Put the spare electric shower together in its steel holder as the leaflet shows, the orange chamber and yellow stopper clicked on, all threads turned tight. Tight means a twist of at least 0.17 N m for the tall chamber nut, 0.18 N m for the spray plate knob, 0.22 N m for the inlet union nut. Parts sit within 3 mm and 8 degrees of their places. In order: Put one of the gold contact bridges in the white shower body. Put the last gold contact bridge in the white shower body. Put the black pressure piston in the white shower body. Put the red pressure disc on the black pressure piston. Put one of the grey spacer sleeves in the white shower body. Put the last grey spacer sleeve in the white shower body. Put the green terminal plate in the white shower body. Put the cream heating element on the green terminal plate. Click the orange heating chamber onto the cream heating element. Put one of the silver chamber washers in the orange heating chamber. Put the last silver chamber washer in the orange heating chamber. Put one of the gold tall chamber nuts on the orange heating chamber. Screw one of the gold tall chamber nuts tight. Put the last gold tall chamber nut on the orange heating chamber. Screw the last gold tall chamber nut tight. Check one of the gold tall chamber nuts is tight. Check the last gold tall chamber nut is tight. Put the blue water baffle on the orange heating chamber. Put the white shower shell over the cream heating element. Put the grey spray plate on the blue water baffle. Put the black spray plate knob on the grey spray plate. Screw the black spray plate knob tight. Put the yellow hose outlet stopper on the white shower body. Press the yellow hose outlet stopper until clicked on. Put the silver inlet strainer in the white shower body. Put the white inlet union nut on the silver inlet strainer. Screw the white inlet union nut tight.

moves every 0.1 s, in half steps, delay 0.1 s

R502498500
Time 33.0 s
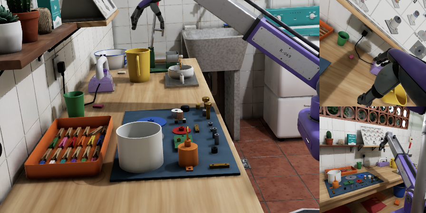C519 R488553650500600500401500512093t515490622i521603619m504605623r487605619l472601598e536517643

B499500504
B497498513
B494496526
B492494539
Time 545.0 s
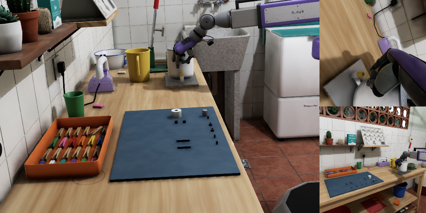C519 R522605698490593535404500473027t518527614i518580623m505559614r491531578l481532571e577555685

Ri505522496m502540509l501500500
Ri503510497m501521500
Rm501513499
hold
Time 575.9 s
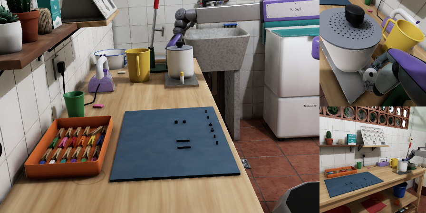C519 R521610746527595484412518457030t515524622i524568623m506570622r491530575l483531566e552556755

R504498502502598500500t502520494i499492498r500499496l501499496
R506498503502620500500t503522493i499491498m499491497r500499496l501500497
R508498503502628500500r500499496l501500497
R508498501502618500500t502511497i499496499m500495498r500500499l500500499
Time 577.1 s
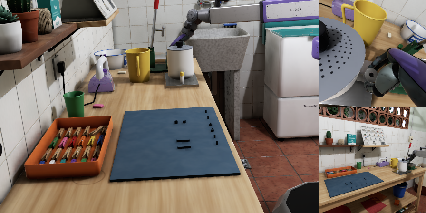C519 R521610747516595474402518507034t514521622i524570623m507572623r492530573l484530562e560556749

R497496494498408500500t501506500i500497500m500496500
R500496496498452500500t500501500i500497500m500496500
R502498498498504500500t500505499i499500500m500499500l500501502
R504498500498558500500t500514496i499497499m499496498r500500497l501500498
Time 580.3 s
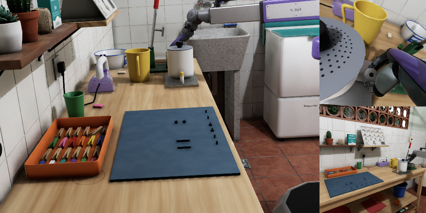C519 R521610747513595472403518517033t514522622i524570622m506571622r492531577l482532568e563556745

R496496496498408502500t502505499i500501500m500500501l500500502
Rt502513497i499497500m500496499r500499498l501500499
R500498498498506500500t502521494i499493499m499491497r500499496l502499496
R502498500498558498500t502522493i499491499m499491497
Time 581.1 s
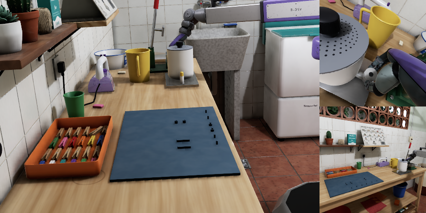C519 R522610747511595470404518521029t514525622i524569622m506569622r492530572l483531563e565556742

R504498500502594500500t500499500i500499500m500499500r500501502l500500502
R502498500502548502500i500501500m500501500
R500498498502494500500l500500502
R498498498502442500500t501501500
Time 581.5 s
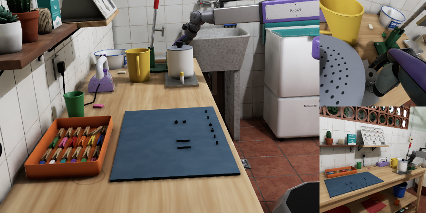C519 R522610747495595469426518565033t514522622i524570623m506570622r492530574l483531564e568556734

R494498497500402500500
R494498497500380500500
R494498495498372500500
R495496493498384502500t500501499
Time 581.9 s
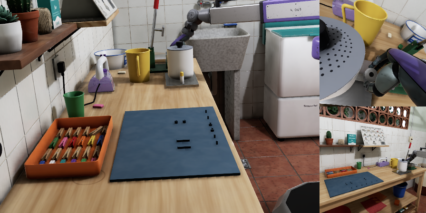C519 R521610747516595474402518507033t515522622i524571622m506571622r492531574l483530565e560556749

R497496494498408502500
R500496496498440500500
R500496498498470500500
hold
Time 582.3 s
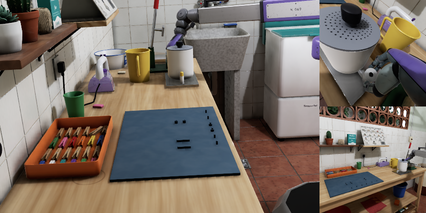C519 R521610746527595485413517453033t515522621i524571622m506571622r492531574l483530565e550557755

hold
hold
Rt500499501m501498501r500501504l499502506
R502498496i500498501m501497501
Rm500496500
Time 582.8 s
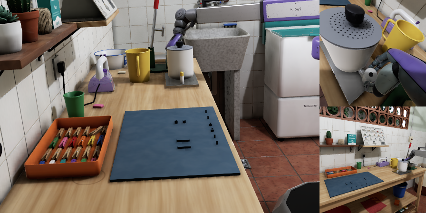C519 R521610746527595485414517452034t515522622i524571623m506570623r492531577l483531568e550557756

Ri500496500m500501500
Ri500494500
R502498498t501505499m500497499
Rt501512497i499492498m500493498r500499496l501500498
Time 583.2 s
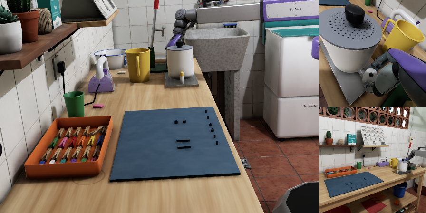C519 R521610746527595485414517452033t515521622i524568624m506570623r492532578l482532570e550557755

Rt501515496i499491498m500492498l501499496
R502498500500512500500t501516496i498490498m500492498r500499496l502499496
R502498500500536500500r500499496l502499496
R504498502502568498500t502515496r500499496l501500496
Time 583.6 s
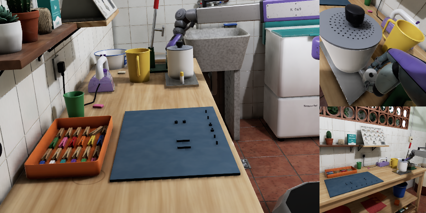C519 R521610746526595484412517456029t514523622i524567623m506568623r492531575l483531566e552557754

R506498505502600498500r500499496l501499496
R508498505502620500500t503518495i499490497m499491497r500499496l501499496
R510498503502628500500t503520494i498488497m499490496r500499496l501500496
R510498501502616500500t501510498i499494499m500495499r500500499l500500499
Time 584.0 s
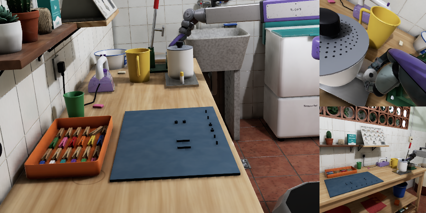C519 R521610747511595471404518522029t514524622i524567623m506568623r492529570l484530561e565556742

R508498501502592500500t500499500i499500500m501500500r500501502l500500502
Rm501500500
R502498498502492500500t500499500i499500500m500501500
R498500498500442500500t500499500i499500500l500501501
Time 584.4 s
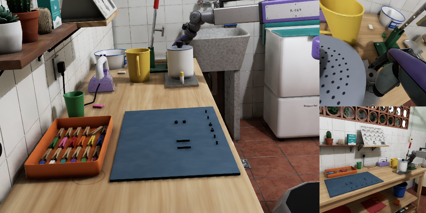C519 R521610747495595469426518565032t514522622i524569623m507570623r492530572l484530561e568556734

R496500498500402500500t500498500i500501500m500501500
R494498495500380500500i500501500m500502500
R494496495500372502500
R495496493498384502500t501505500i500495499m500498499r499501506l499502509
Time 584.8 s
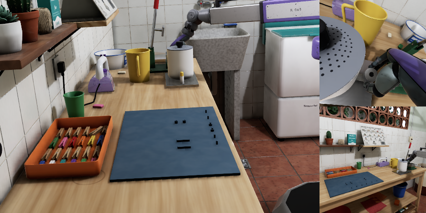C519 R521610747516595474402518507036t514520622i524571624m506572623r492530572l483531562e560556748

R497496494498406500500t501506500m500498499
R500496496498452500500t501506500i500497500l499501507
R502496500498506500500t500507498i499495499m500497499r500500499l500500502
R504498502498558500500t500515495i499491498m500493498r500499496l501499497
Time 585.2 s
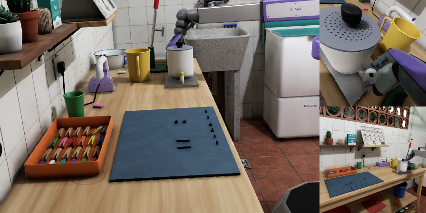C519 R521610746526595484411517458032t516523622i524568623m506571623r491531579l482532570e553557754

R504498502500598498500t501521493i498487497m499489497
R506498505500620500500r500499496l502499496
R508498503502628500500t503521493i498487497r500499496l501499496
R508498503502614500500t501511498i499494499m500496499r500500499l500500499
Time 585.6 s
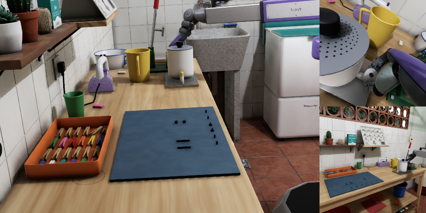C519 R521610746514595472402518511029t514524622i524567623m506569622r491530575l483531566e562557746

R508498501502592500500t499500500i500501500m501500500r500500502l499500502
R504498500502546500500t500499500m501501500
R502498498502492500500i500501500m500501500l500501502
R498498500500440500500t500499500m500501500
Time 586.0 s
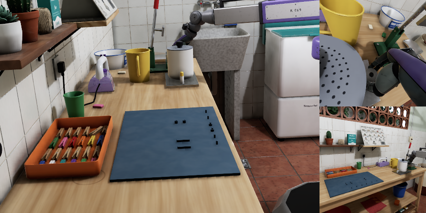C519 R522610747495595469426517565032t514522622i524569623m507571623r491530576l482531566e568556734

R496498498500402500500
R492498495500380500500
R495498493500372500500
R497496494498382500500t501505500i499498500m500497500r500501502l500501504
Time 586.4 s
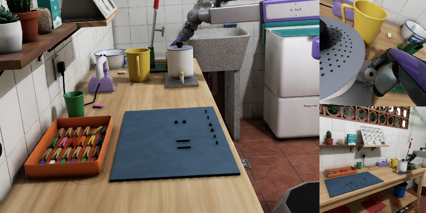C519 R521610747512595472403518518034t514522622i524570623m506572623r491530576l482532567e563556745

R499496494498406502500t501506500m500495500
R498496496t501501500m500498500
R500496498498506500500t500508498i499493499m500497499r500500498l500500501
R504498500498558498500t500517495i499489498m500494498r500499496l501499497
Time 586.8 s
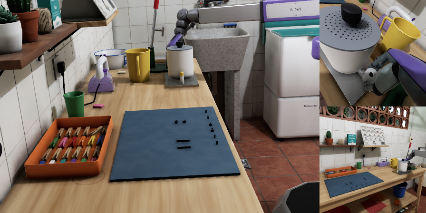C519 R521610746526595484411517458032t516522623i524569623m506570623r491531579l482532570e553557754

R506498503500598500500t501523492i499487497m499491496l501499496
R508498505500620500500r500499496l502499496
R508498503500628500500t504523493i498487497m499489497r500499496l501499496
R508496503502616500500t502511497i499493499m500495499r500500499l500500499
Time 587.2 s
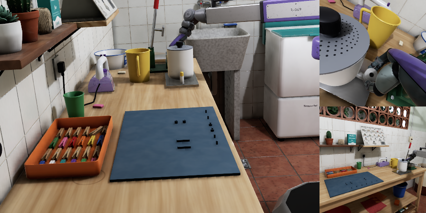C519 R521610747511595470404518522029t513525622i525568623m506569622r491530575l483531565e565557742

R506496501502592500500t500499500i499500500m501500500r500500502l499500502
R504498500502548500500m501500500
R500498500502492500500t500499500i499500500m500501500l500501502
R498498500502440500500i500501500m500501500
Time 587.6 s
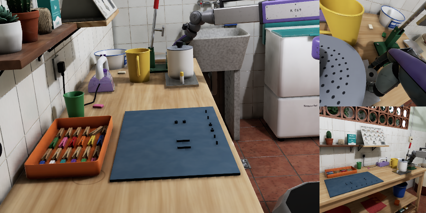C519 R522610747495595469427518566032t513522622i524569623m507571623r492530576l482531566e568556734

R496498498500402500500t500499500i500501500
R494498495500380500500t500499500i500501500m500501500
R495498493498370500500
R495496493498382502500t501505500i499493500r500501502l500501504
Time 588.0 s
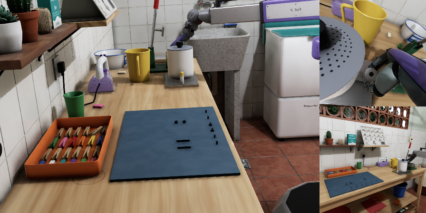C519 R521610747515595474402518507035t514521622i524571623m506572623r492530576l483532567e560557748

R497496494498406502500t501506500i499491499
Rt501501500i500493499
R502496498498506500500t501509498i499493499m500496499r500500499l500500501
R504496502498558500500t501518495i499490498m500492498r500499496l501499497
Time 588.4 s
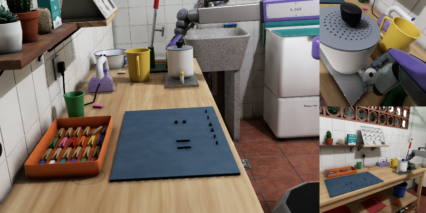C519 R521610746526595484411517458033t515522623i524568623m506572623r492531579l482532570e553557754

R506498505500598500500t502524492i498487497m499490497l501499496
R508498505500618500500r500499496
R508496503500626500500t503523493i497486497m499490497r500499496l501499496
R508496503502616500500t502511497i499493499m500495499r500500499l501500499
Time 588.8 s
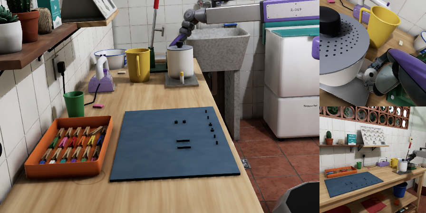C519 R521610747511595470404518521029t514525622i525567623m506570622r492530575l483531566e565557742

R506496501502592500500t500499500i500499500m501500500r500500502l500500502
Ri501500500
R500498500500492500500t500499500i500501500m500501500
R498498500500440498500
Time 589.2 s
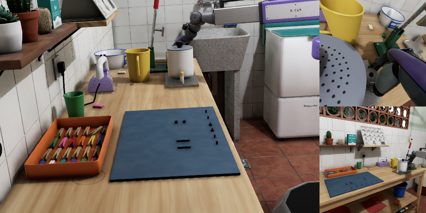C519 R522610747495595469427517566032t514523622i525568624m507571623r492530576l483531566e568556733

R496498498500402498500t500499500i499501500m500501500
R494498495500380500500t500499500i499501500
R495498493498372502500
R495496493498382502500t500501500
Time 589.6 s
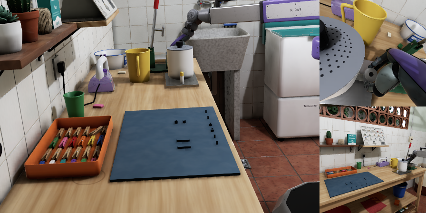C519 R522610747513595472403518518035t514522622i525570624m507572623r492530576l483531567e563556744

R497496494498404502500t500501500m500499500
R501496494498436500500
R500496496498468500500i500501500r500501500l500501501
hold
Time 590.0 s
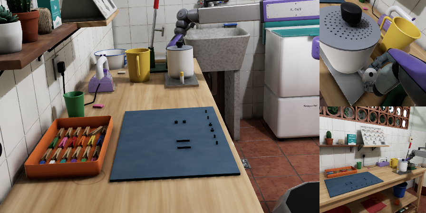C519 R521610746527595486413518453034t514522622i524571624m507572623r492530576l483531567e550557755

hold
hold
Rt501505500i500491499m500497500r500500501l499501503
Rt501506500i500490499m500495500
Rt501501500m500498500
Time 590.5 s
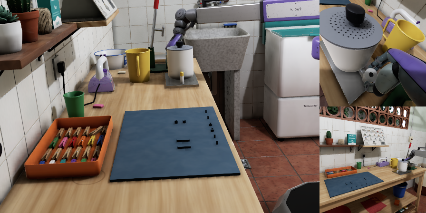C519 R521610746527595486414517452033t514522622i524570624m507571623r492531577l482532568e550557755

Rt501510498i498494499m499497499r500500499l501500500
Rt502518494i498491498m499494497r500499496l501499497
Rt503525492i498487497m499490496l502499496
R502498498500514500500t503523492i498487497r500499496l502499496
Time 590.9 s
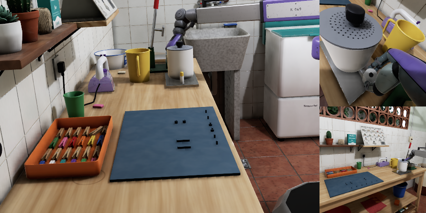C519 R521610746527595486414517452029t514524622i525568623m506569622r492530575l482532567e550557755

R502498500500536500500t503523493i498485497m500490497r500499496l502500496
R504500500500568500500r500499496l501499496
R504500502500598500500r500499496l501499496
R508500503500620500500r500499496l500499496
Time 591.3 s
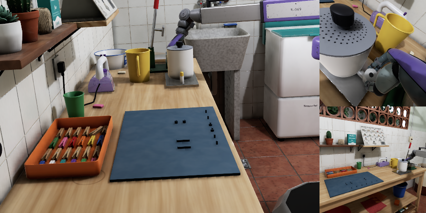C519 R521610746520595475402518490029t513524622i525567623m506569622r492529571l484530562e559557750

R508500503502628500500t505523492r500499496
R508498501502616500500t503512497i498493499m500495499r500500499l500500499
R506498499502592500500t500499500i500499500m500499500r500501502l500500502
Ri500501500m500500499
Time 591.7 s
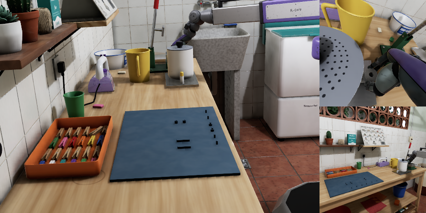C519 R521610747497595468423518561030t513523622i525567624m507570623r492529569l483530560e568556735

R502500498502492500500m500501500
R500500500502440498500t500499500i500501500
R496500498500402500500t500499500i500501500m500501500
R492498495500382500500t500497500i500502500m500503500
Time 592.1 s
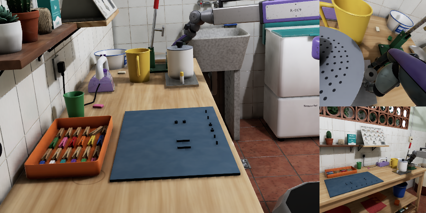C519 R522611747506595470409518537034t513522622i525570624m507572623r492529571l483530561e566557740

R494498495500372502500t500498500i500502500
R497496494498384500500t503506500i498490499m499500500r499502507l499502509
R499496494498406500500i498488498
R498496496498450500500t502507500i499493499m500499500
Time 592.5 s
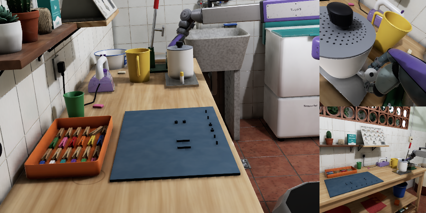C519 R521611746525595483408518464032t514523623i525567623m506573623r491531577l482531568e553557753

R502496500498506500500t500507498m500498499r500500501
R504496502498560500500t500515495i498491498m500494498r500499496l501500498
R506498505500598500500t501523492i497487497m500490497l501499496
R506498505502620500500t503522493i497485497r500499496l502499496
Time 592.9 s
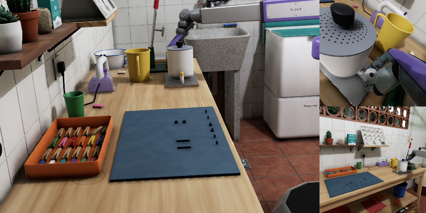C519 R521611746520595475402518491029t513524622i525567623m506570622r491531576l482531567e559557750

R508496505502626500500t503522493r500499496l502500496
R508496503502614500500t502511497i499492499m500496499r500500499l501500499
R508496501500590500500t501500500i500501500m499500500r500501502l499500502
Rt500499500m500501500
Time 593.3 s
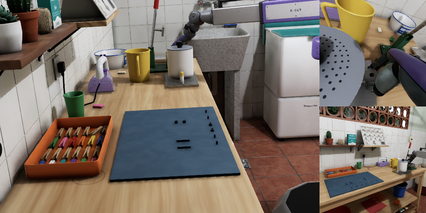C519 R521611747497595469423518561030t513524622i525567623m506571622r492530574l483531565e568557734

R502498500502494500500i499501500m500501500r500500501
R498498500502440500500t500499500i499501500m500501500
R496500498500402500500t500499500m500501500
R494498495498378500500t500499500i500501500
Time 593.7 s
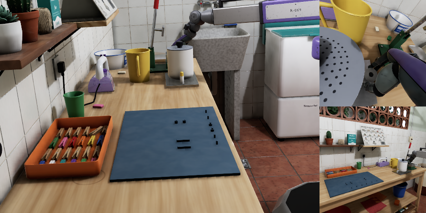C519 R522610747506595470409518538034t513522622i524570624m506572622r492531576l482531566e566557740

R495498493498370500500i500500499m500499500
R495496493498382502500t502505500i499493499m500498501r500501502l500502504
R497496494498406502500t502507500i499494499m500497501
Rt502503500i499497500m500496501
